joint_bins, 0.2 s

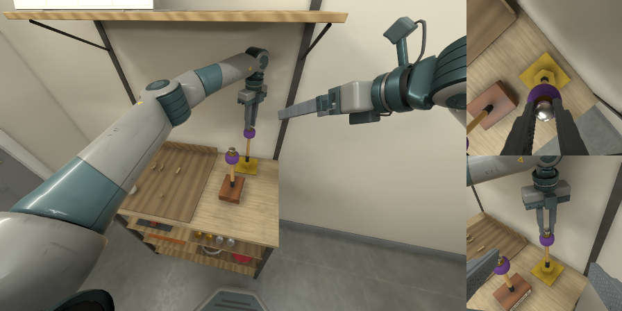R joints 83 48 -43 140 -106 89 62, 538 -139 1302, 67 45 -59, 47 -87 -14, 128. L joints 94 2 -81 49 -93 99 99, 753 -3 1119, 0 1 -100, 78 -62 0, 25. Torso joints 778. Base. Camera 139 7 1507, 72 8 -69, 11 -99 0

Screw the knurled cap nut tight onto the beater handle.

128 128 128 128 128 128 128 255 128 128 128 128 128 128 121 0 128 128 128 128
